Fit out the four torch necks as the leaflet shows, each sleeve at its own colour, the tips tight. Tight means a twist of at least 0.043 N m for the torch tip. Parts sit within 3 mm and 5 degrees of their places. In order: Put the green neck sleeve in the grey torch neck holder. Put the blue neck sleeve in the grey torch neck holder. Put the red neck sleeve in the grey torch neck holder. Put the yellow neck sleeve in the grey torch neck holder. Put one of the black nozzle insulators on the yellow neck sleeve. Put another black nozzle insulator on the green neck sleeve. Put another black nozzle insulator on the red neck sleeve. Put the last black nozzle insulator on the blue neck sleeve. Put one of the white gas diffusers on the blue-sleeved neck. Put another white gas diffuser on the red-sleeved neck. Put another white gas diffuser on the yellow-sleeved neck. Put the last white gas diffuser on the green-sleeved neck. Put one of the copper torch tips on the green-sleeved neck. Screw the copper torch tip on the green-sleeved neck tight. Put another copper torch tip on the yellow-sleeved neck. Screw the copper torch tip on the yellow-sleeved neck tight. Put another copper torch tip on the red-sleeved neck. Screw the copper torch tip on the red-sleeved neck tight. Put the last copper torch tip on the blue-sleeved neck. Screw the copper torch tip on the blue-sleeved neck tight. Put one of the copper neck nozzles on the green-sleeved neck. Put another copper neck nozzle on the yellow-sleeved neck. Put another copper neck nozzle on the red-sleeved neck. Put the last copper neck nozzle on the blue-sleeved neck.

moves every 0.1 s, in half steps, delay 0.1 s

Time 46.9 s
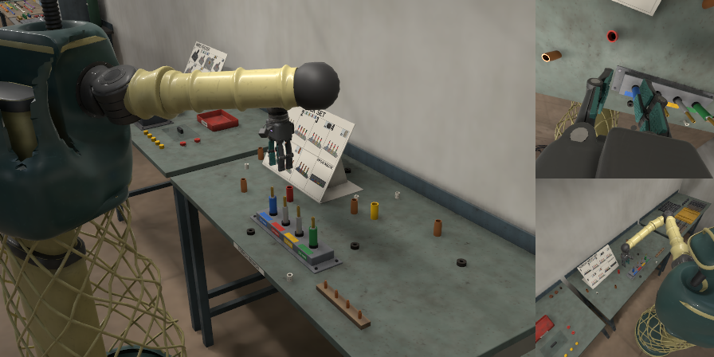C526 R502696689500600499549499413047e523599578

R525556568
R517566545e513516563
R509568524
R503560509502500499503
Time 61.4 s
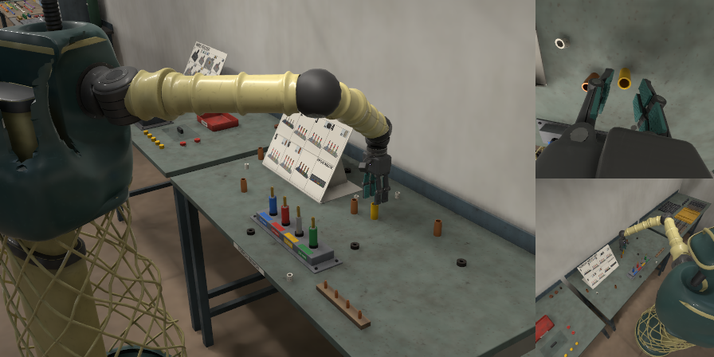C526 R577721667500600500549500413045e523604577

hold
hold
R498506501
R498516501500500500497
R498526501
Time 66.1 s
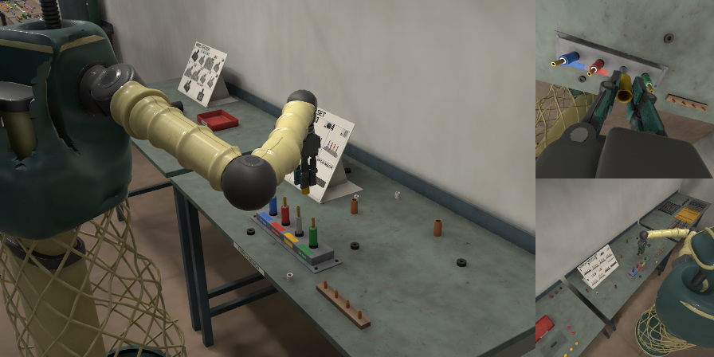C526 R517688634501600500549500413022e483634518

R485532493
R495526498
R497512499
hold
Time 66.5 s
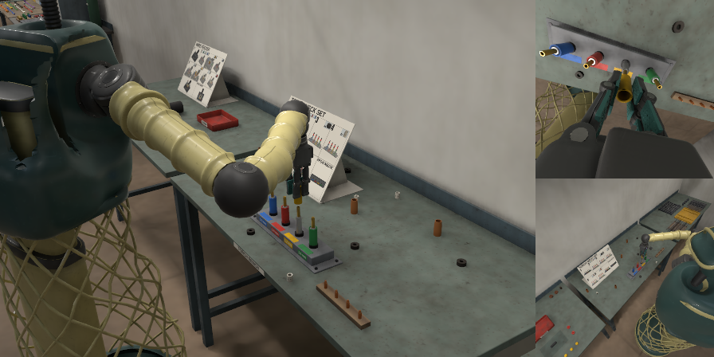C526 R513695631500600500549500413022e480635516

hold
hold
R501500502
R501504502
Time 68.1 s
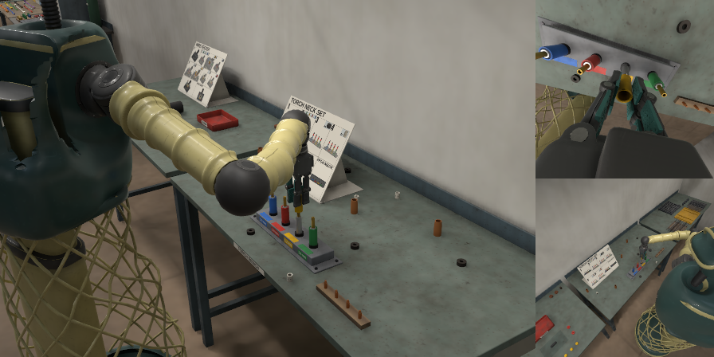C526 R513702632500600500549500413022e480634516

R498510501
R498510501
R498510501
R498510501
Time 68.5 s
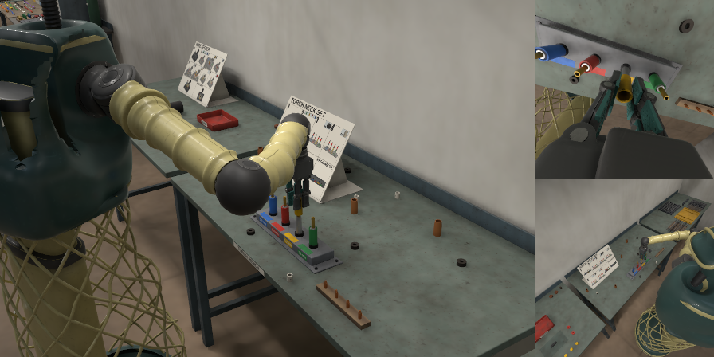C526 R512704632500600500549500413022e481634516

R500510500
R500510500
R498510501
R498510501
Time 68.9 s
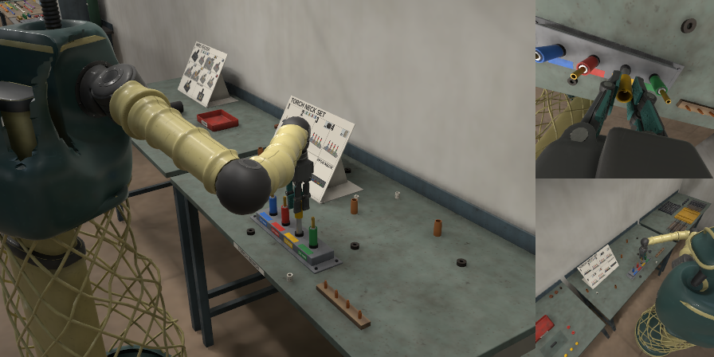C526 R513707631500600500549500413022e481634517

R500512500
R501510502
R499510503
R498510501
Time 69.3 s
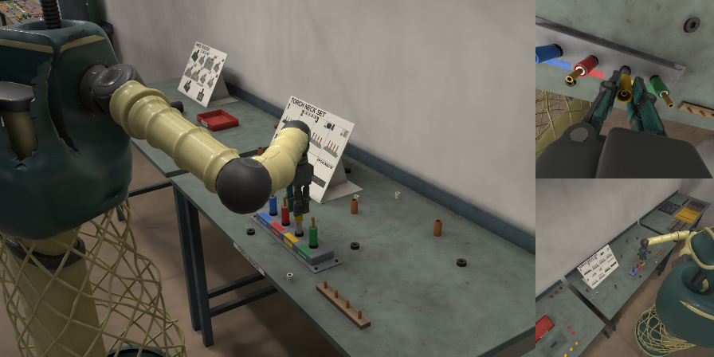C526 R513709631500600500549500413022e481633517

R500510500
R500510500
R498510501
R499510503
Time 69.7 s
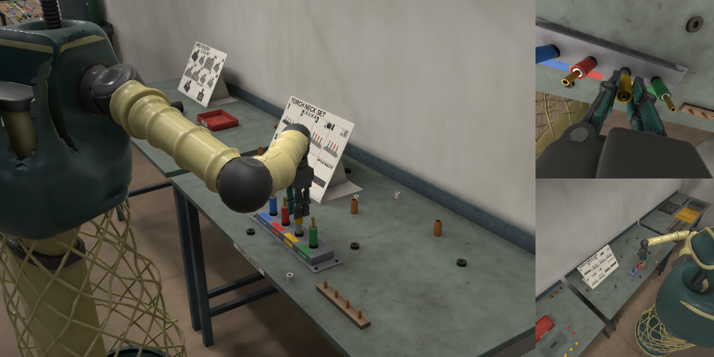C526 R513712631500600500549500413022e482633517

R499510503
R500510500
R500510500
R499510503
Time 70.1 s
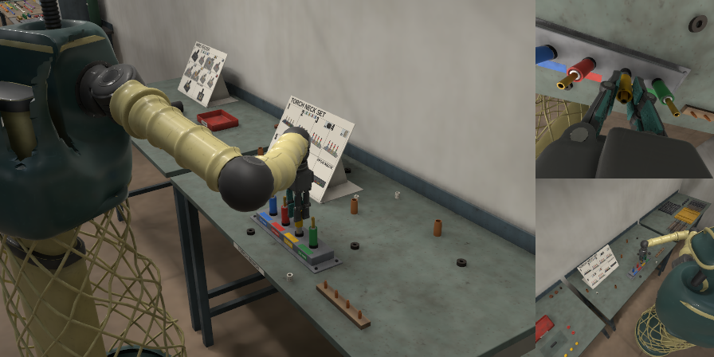C526 R513714631500600500549500413022e482633517

R499510503
R499510503
R498510501
R498510501
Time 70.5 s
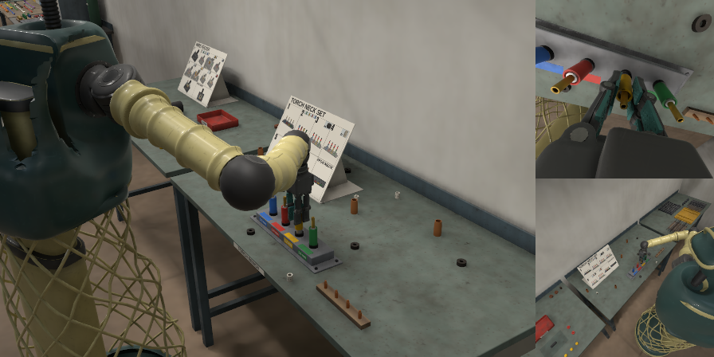C526 R512717631500600500549500413022e483632518

R500510500
R501508502
R499504503
R499502503
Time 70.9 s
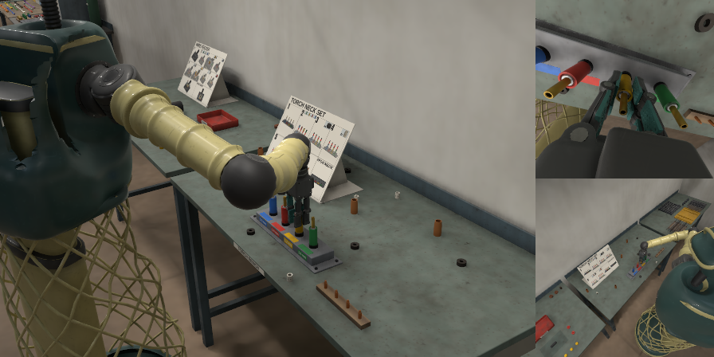C526 R512719631500600500549500413022e484632519

R500502500
R500502500
R498502501
R498502501
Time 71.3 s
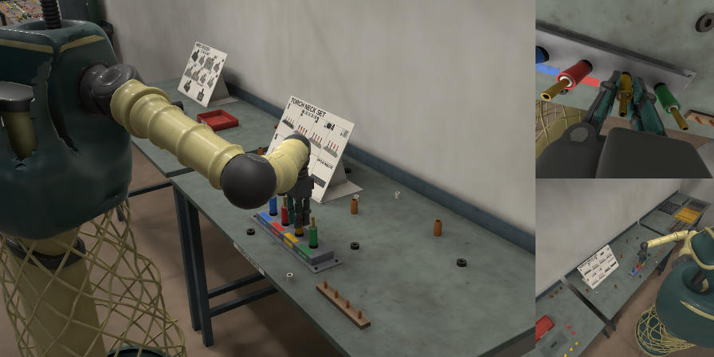C526 R513720631500600500549500413022e484632519

R498504501
hold
R500500500
hold
hold
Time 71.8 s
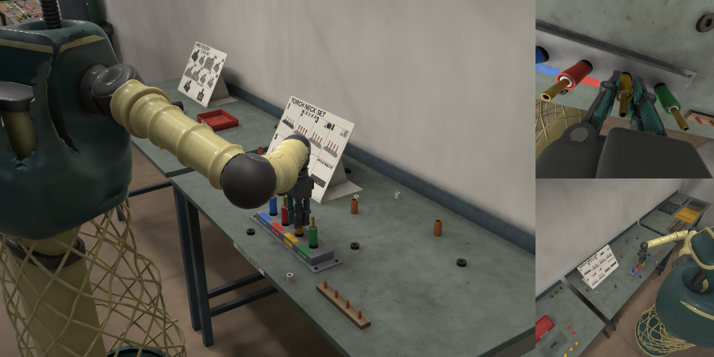C526 R513720631500600500549500413022e484632519

hold
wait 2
R498500501500500500516
hold
hold
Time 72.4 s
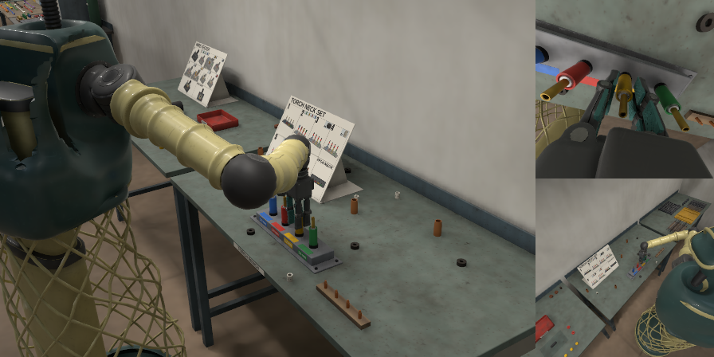C526 R512720631500600500549500413039e484632518

hold
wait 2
R499484503
R499466503500500500505
R498448501
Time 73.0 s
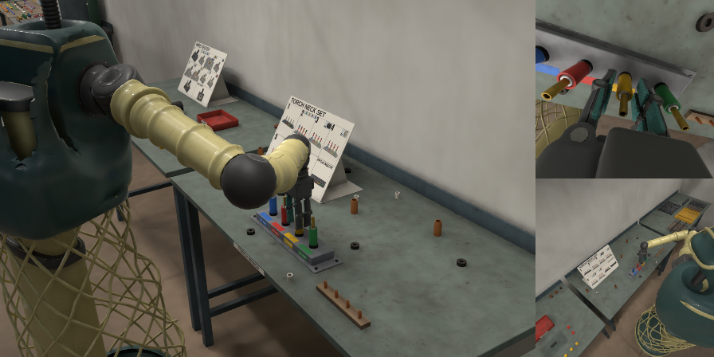C526 R512718631500600500549500413038e484632518

R500432500
R506416500
R521412499
R555440492
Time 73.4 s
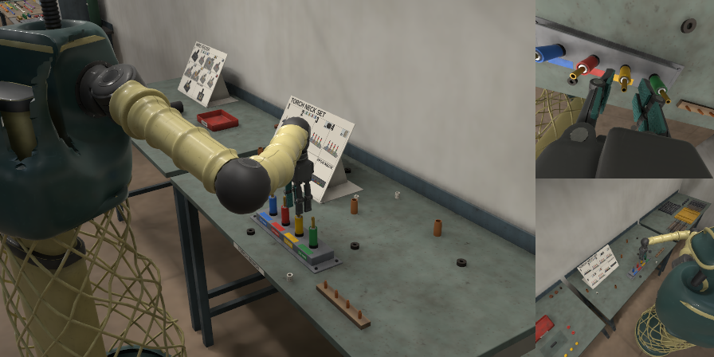C526 R513704631500600500549500413043e480633516

R590476484
R604496481
R604502481498500501505
R599516480
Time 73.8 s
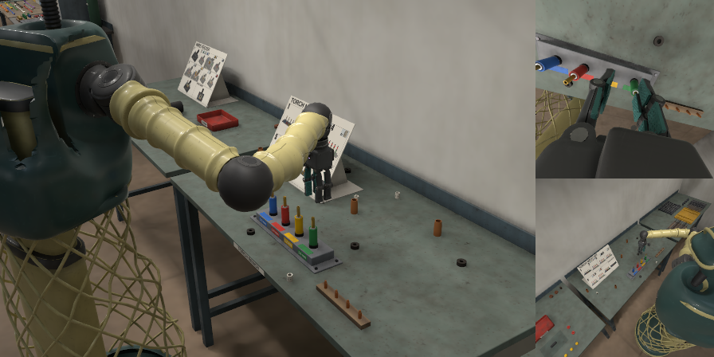C526 R530696628500600500549500413043e483632518

R592536483
R572560486
R550580490
R528584496
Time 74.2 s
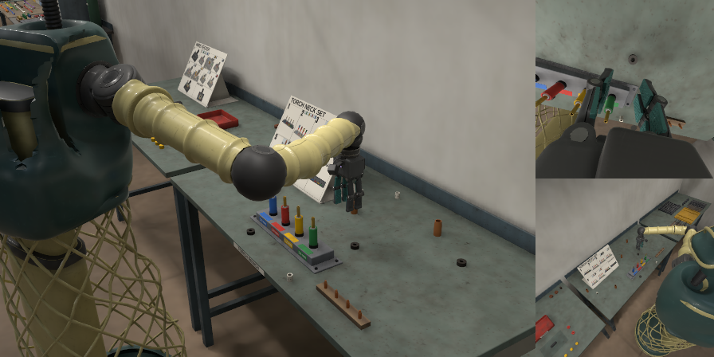C526 R550704624498600500549500413048e489628523

R511578500
R499566503
R494554502
R492540503501500497500
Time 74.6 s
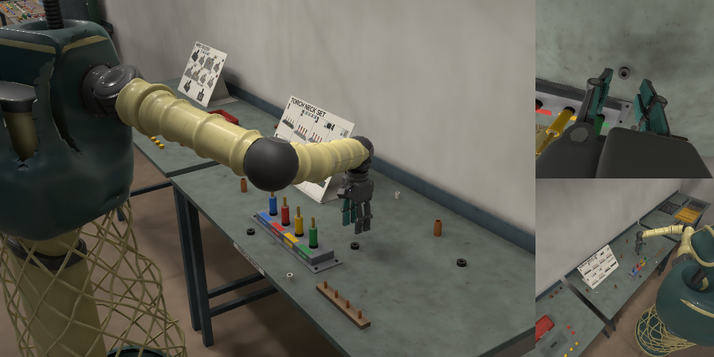C526 R555722623499600499549500413048e494625528

R492526503
R493512505
R495502504
hold
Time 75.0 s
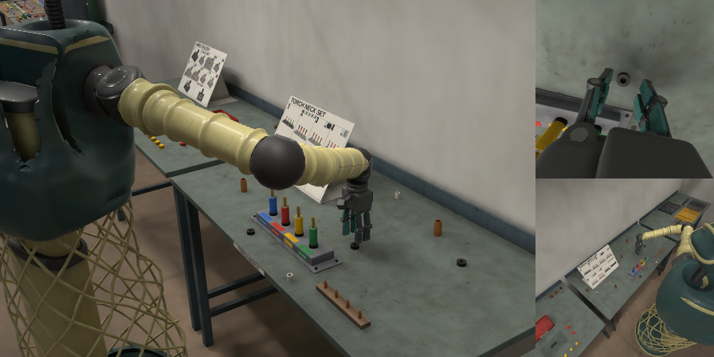C526 R555729623500600500549500413048e496624529

hold
hold
hold
R493500505
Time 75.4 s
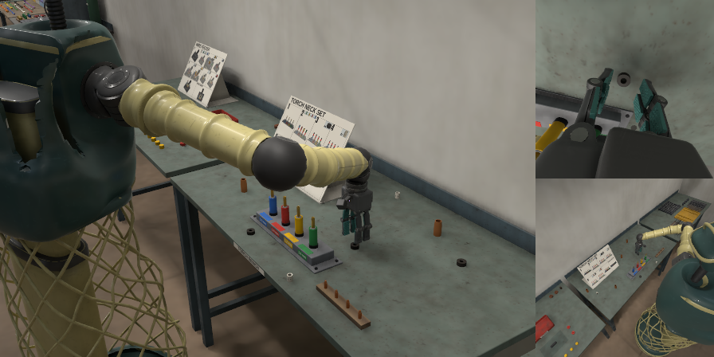C526 R555728623500600500549500413048e496624529

R493500505
hold
hold
hold
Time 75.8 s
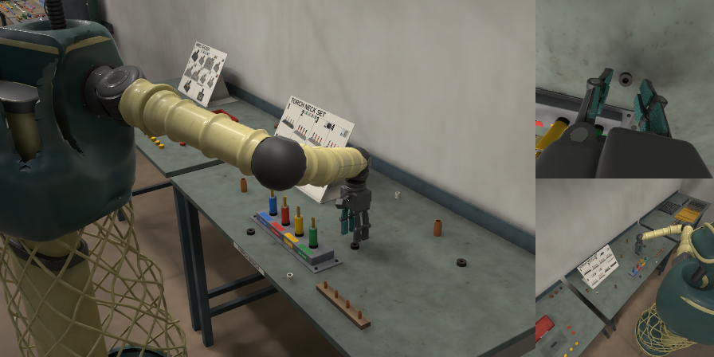C526 R554728624500600500549500413048e496624529

R500510500
R499518498500500500496
R499526498
R499530498500500500493
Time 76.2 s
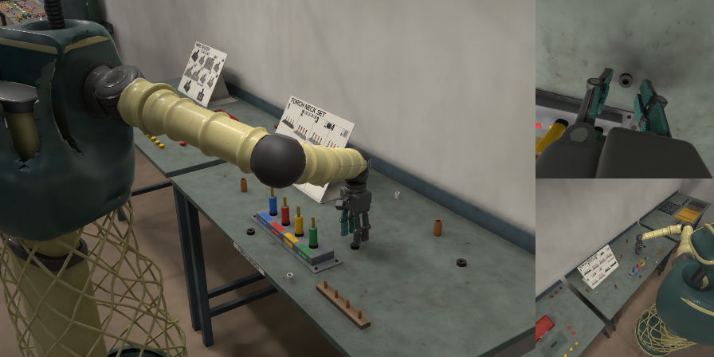C526 R554730624500600500549500413046e497623530

R499528498
R499524498
R499518498
R499514498
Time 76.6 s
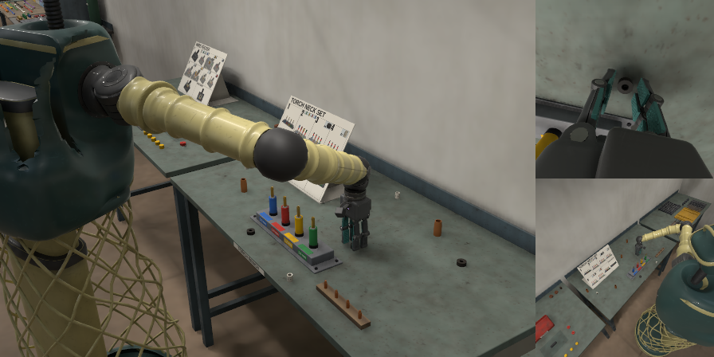C526 R554736624500600500549500413039e499621532

hold
R500502500500500500503
R498500501500500500503
R498500501500500500497
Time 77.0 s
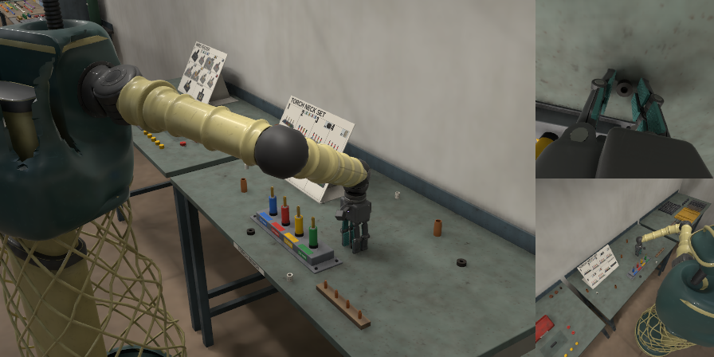C526 R554738623500600500549500413040e500621533

hold
hold
hold
hold
